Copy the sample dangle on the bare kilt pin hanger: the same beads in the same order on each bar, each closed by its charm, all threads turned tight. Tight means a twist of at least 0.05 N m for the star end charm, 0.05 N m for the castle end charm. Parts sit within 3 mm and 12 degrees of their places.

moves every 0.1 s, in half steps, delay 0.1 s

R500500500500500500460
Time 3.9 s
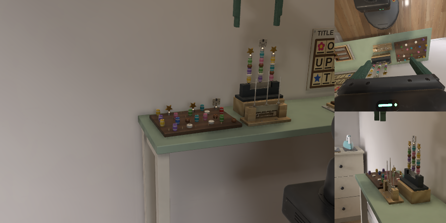C518 R562526524500600500402500480110e605461442

R498508496500500500460
R492522491500500500460
R481544485503494502500
R471566481508486502460
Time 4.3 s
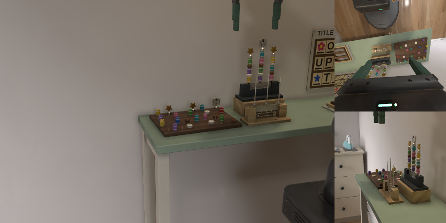C518 R560531522500600501403500478085e605461441

R468578479514474503460
R466580478521464507460
R466580478524460511476
R466580478523458513500
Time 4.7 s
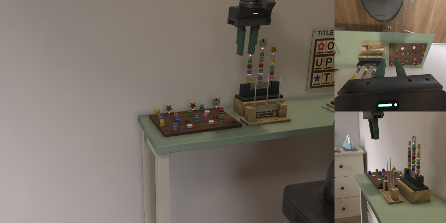C518 R553547518495599512409500458021e607461440

R465580480522456515500
R465580480521456516500
R472568484518462517500
R483548490513472514500
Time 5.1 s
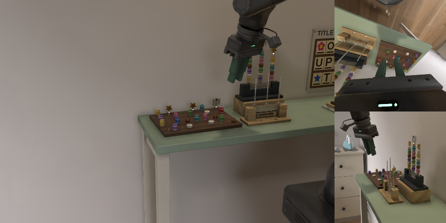C518 R546565514479595523427500432022e608461439

R491526495507484508500
R497510498502494504500
hold
hold
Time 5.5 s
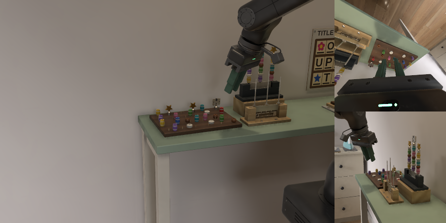C518 R544570513471593525435500424022e607461439

R497500501
R482502503
R459508507
R432516510498508496500
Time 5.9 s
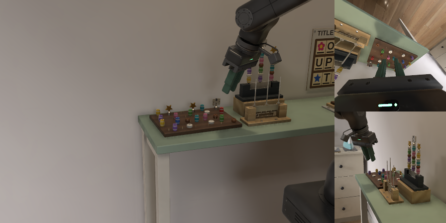C518 R541570513471593525435500424022e606461440

R411526511493518492500
R402532511486526488500
R404532512483534486500
R404534512480538486500
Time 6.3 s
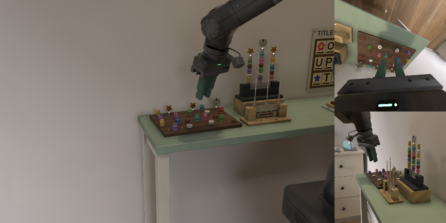C518 R521576516482596521424500436022e588463451

R404534510479538488500
R411536507478538490500
R419534505477538492500
R442528504481530494500
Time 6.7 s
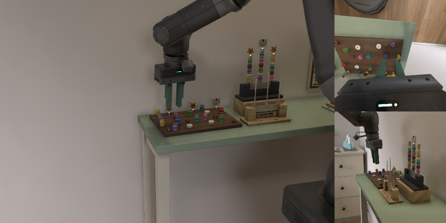C518 R501584517497600509408500461022e564473462

R469520501486520497500
R489508499494512499500
hold
R501498498
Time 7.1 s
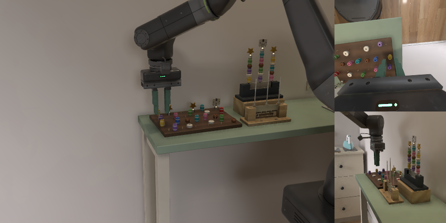C518 R494588518501600500403501474022e554479468

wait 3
R504498498
hold
R503496499
hold
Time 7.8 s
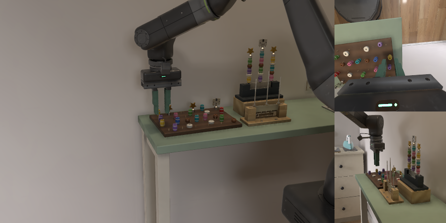C518 R494588518500600500403500474022e554479468

R503498499
hold
R503504499
R504514498
R504524498
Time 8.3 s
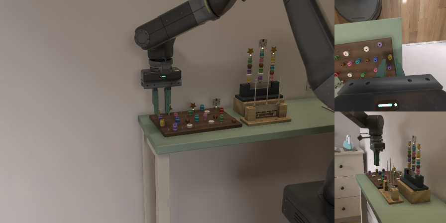C518 R494588518500600501403500474022e554479468

R503532499
R503530499
R503516499
R503506499499500502488
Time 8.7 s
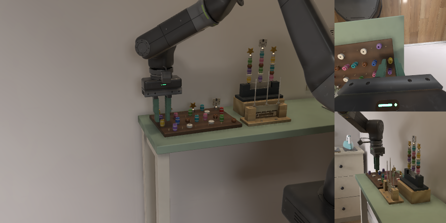C518 R494595518500600500403501474022e551481469

hold
R501500498500500500500
R501500498
hold
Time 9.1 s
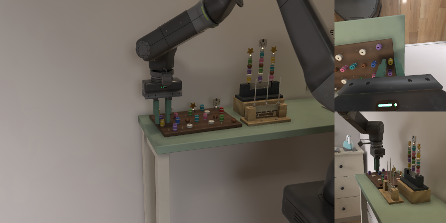C518 R494596518500600500403500474021e551482469

R503498499
hold
R503498499500500500497
R503498499500500500506
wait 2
R504480500
R511458501
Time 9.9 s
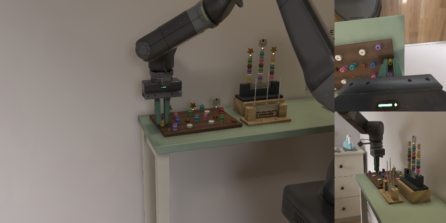C518 R494595518500600500403500474013e551482469

R532436504
R554422510
R573422514
R582432514
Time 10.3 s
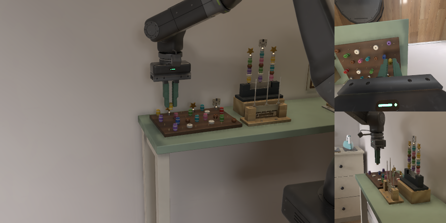C518 R503581520500600500403500474013e560476467

R588440516
R592446516
R594450517
R596454518
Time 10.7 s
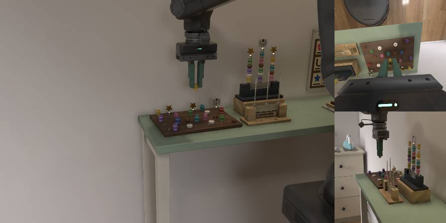C518 R522568523500600500403500474013e576468462

R599460520
R601464521
R602466519
R602470519
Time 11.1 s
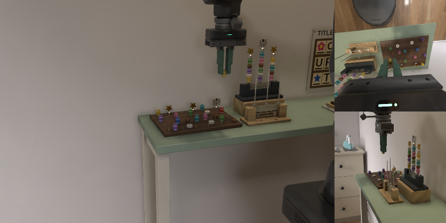C518 R544560528499600500403499474013e589464457

R602476519
R603480522
R605488521
R604498520
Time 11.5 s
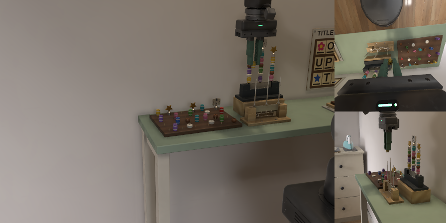C518 R566554532499600500403499474012e598462453

R595514520
R581530516
R551536511
R522532506
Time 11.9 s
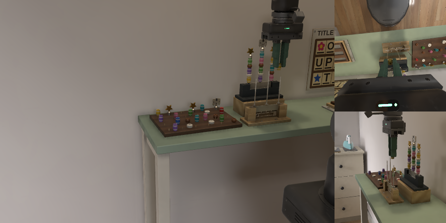C518 R586559536500600500403499474012e602462452

R506518501
hold
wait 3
R498500499
R498502499
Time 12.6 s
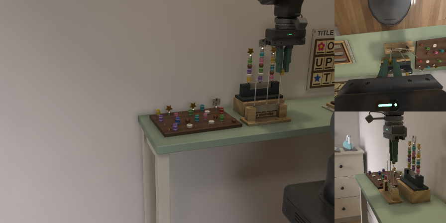C518 R587562536500600500403500474012e601462454

hold
hold
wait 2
R500502500
R500506500
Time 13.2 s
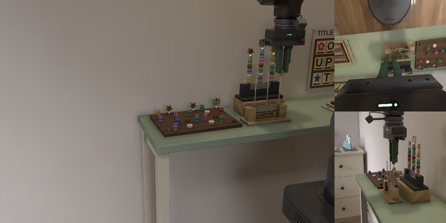C518 R587562536500600500403500474012e601462455

R498510499
R499508497
R501502498
hold
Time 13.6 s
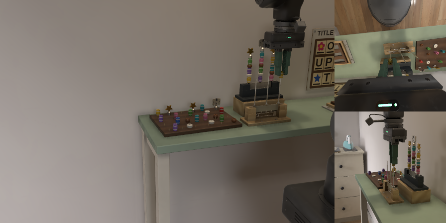C518 R587564536500600500403500474012e601463455

hold
hold
R500522500
R501546498
R500564500
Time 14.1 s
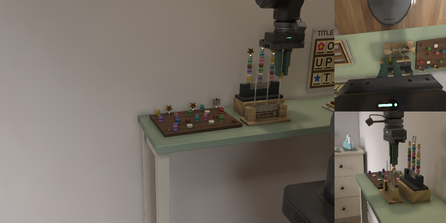C518 R587566536500600500403500474012e600463457

R500568500500500500510
R501552498500500500507
R501528498
R501510498
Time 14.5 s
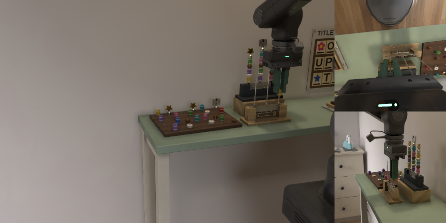C518 R587579536500600499403500474012e597464464

hold
hold
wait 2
R501482498
R501460498
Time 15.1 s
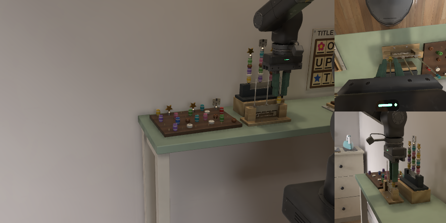C518 R587581536500600500403500474019e597465465

R501430498
R498408499
R498398499
R493402500
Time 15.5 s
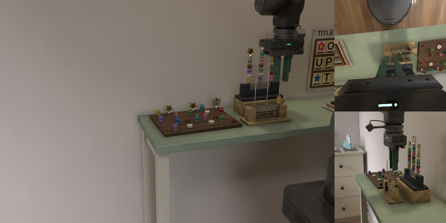C518 R587566536500600500403500474019e600463457

R463420504
R432442510
R410474513
R402498515500500500505
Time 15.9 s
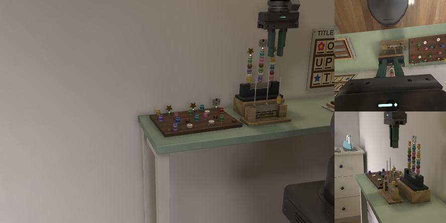C518 R576548538500600500403500474019e599462454

R402516515
R404530514
R409544515
R414552513
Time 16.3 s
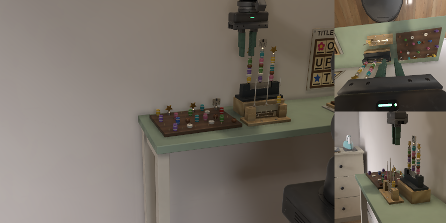C518 R555552541501600500403501474024e590465463

R422564511
R430574510
R442582508
R453588505
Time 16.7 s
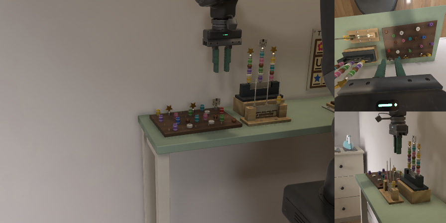C518 R539565544501600500403501474024e581469470

R468590503
R481584501
R493562500
R500538500
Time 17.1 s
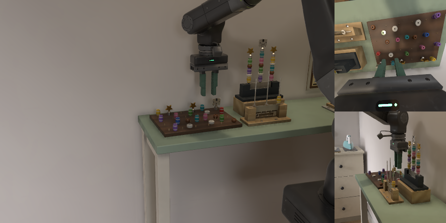C518 R531586545501600500403501474024e570476479

R503516499
hold
hold
hold
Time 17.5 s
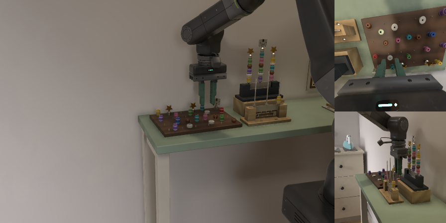C518 R531590545500600500403500474024e569477480

hold
hold
R504498498
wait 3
R503508499
R503520499
R503530499
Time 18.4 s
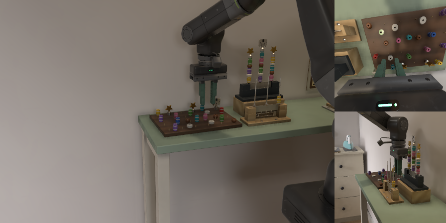C518 R531590545500600500403500474024e569477481

R501532498
R501522498
R501510498502498501487
R503504499
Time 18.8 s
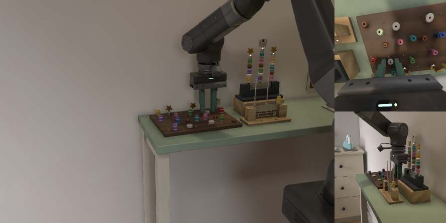C518 R531597545500600500403500474024e566479483

R503502499500500500500
hold
hold
hold
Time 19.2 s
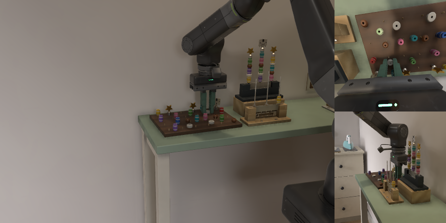C518 R531598545500600500404500474015e566479483

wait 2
R501480498
R501460498
R502432497
R504412498
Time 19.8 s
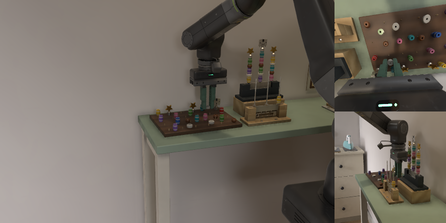C518 R531592545500600500404500474015e568478482

R513404498
R523406497
R533410494
R546416492
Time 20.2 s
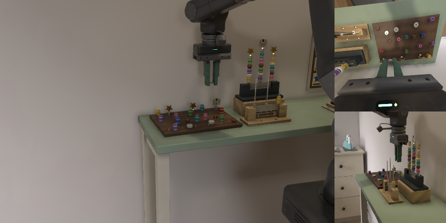C518 R534571545500600500404500473015e576472474

R562426489
R574438487
R584452486
R590466484
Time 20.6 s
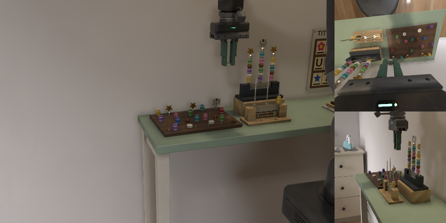C518 R549556542500600500404500473015e586466466

R595480483
R597492484
R594506485
R591520485
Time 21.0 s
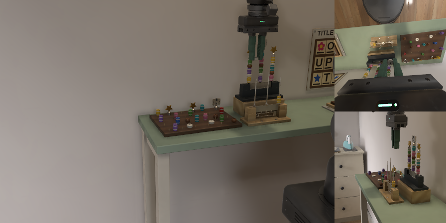C518 R572553538500600500404500474015e598463456

R581534487
R567544488
R542542492
R518530497
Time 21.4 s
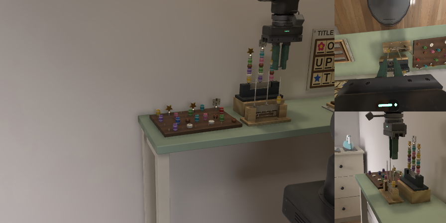C518 R586561536500600500404500474015e601462454

R505516499500500500500
hold
hold
hold
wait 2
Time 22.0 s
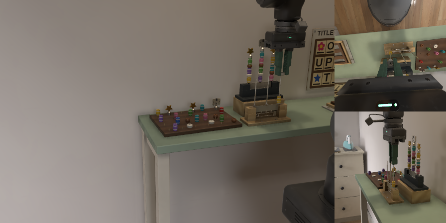C518 R587564536500600500404500474015e601462455

R497500501
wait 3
R501500498
R501502498
R501506498
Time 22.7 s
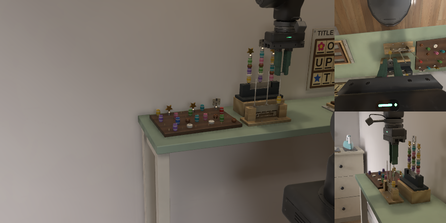C518 R587564536500600500404500474015e601463455

R501510498
R501510498
hold
hold
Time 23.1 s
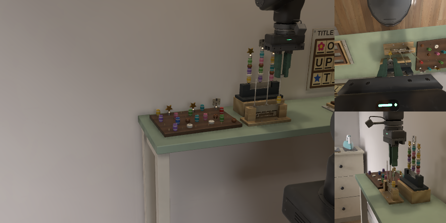C518 R587566536500600500404500474015e600463456

hold
R500518500
R500540500
R500556500
R501560498500500500510
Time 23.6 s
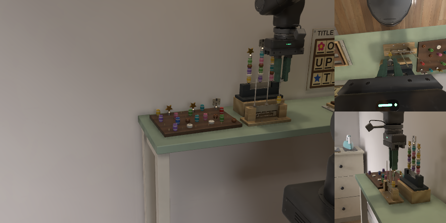C518 R587570536500600500404500474015e600463459

R501546498500500500508
R501524498
R501508498
hold
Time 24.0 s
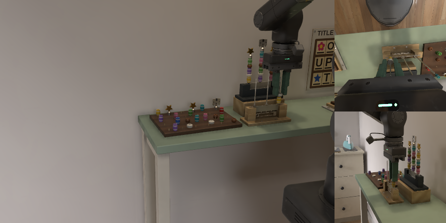C518 R587581536500600500404500474023e597464464

R500500500
hold
hold
hold
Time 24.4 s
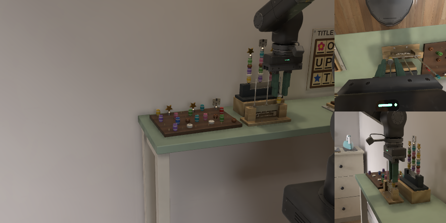C518 R587581536500600500404500474023e597465465

R501480498
R501458498
R501430498
R498410499500500500497
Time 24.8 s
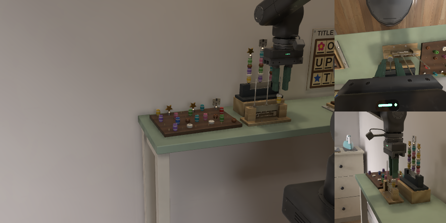C518 R587575536500600500404500474023e598464462

R495402497
R485410494
R453448482
R419492472
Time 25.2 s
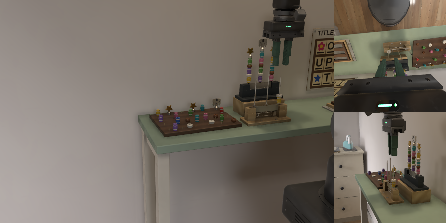C518 R584555535500600501404500474020e602462452

R405518469
R406528467
R408534468
R408536468
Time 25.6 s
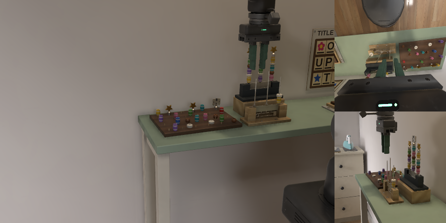C518 R564559528501600500404501474020e599462451

R408538468
R410538467
R409540469
R409542469
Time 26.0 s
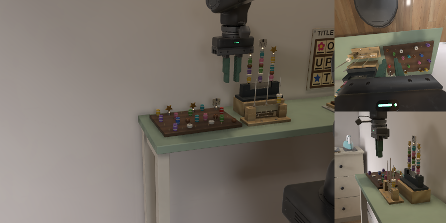C518 R544567521501600500404501474020e591463455

R411542470
R412542468
R412544468
R414546469
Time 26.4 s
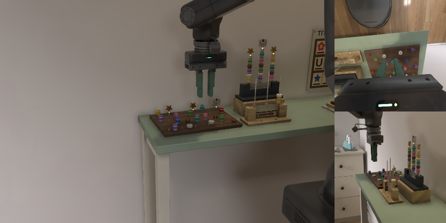C518 R524576515501600500404501473020e579466459

R419546472
R427544474
R448534482
R470522488
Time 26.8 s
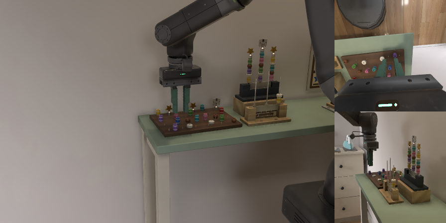C518 R506585509501600500404501473020e565472461

R489510496
hold
hold
hold
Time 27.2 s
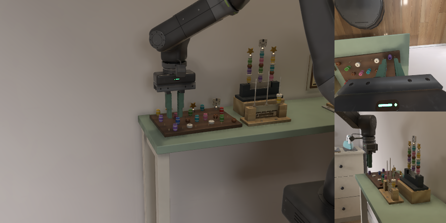C518 R504588508500600500404500474020e562474462

hold
hold
R504498498
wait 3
R503510499
R504522500
